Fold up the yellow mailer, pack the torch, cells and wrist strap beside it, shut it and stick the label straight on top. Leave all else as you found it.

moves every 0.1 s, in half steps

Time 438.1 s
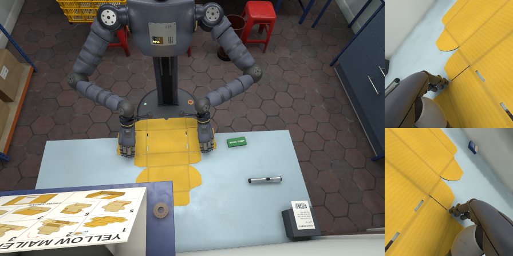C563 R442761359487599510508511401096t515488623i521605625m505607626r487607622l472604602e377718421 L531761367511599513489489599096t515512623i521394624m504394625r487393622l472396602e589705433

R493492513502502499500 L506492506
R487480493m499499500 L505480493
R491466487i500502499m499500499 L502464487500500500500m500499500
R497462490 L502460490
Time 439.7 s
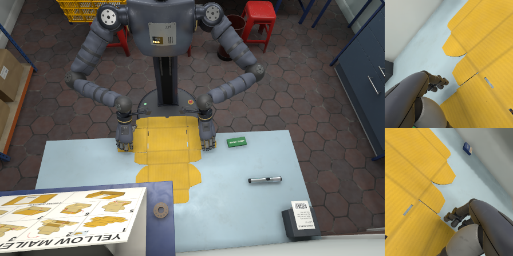C563 R440753359487599511507512401096t542470613i524582629m504579626r484578625l468579612e376715420 L532753366511599513490488599096t515512623i521394624m504394625r487393622l472396602e590702432

Rt514498494i498485499m500487496r502486497l502487500
Rt514499494i498485498m501487495r502487496l504488499
Rt514499492i498486497m501488494r502487495l505489499
Rt514500492i499489497m501488494r502487495l505489498
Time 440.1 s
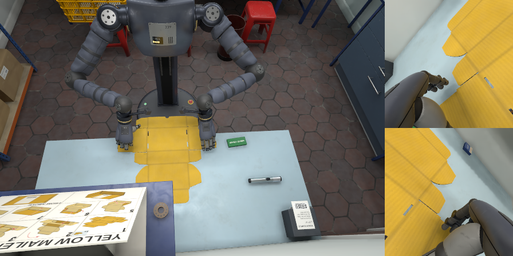C563 R440753359487599511507512401075t561470606i522560627m504560620r487558620l471561611e376715420 L532753366511599513490488599096t515512623i521394624m504394625r487393622l472396602e590702432

Rt511500493i499492497m500489493r502488494l505489497
R502500495i500493497m500489492r501488493l504490497 L496500502498502501500
R512500464495502498500t507501496i500495497m501490492r501489493l503493497 L479498516491512505500
R522502431487506498500t506501497i500495498m501491494r501491493l502495497 L460498531484522508500
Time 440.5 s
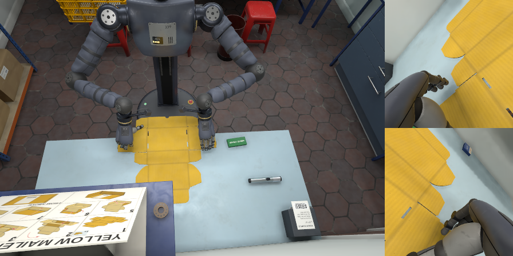C563 R441753356488599510506510401062t573470599i521550623m505545610r489543612l476548608e378715419 L530753368510599510494491599096t515512623i521394624m504394625r487393622l472396602e591703433

R527502418485506497500t507501496i499495497m501492495r501494494e540500469 L453498534480526509500e515504524
R527502418486506496500t509502494i499496497r500497495l502497498e540496469 L453496534480528509500
R526500416486506494500t511502491r500498496l502497497 L451496535481528510500
R526502416484506495500t512502489i500497497r500499496 L449498536479528511500
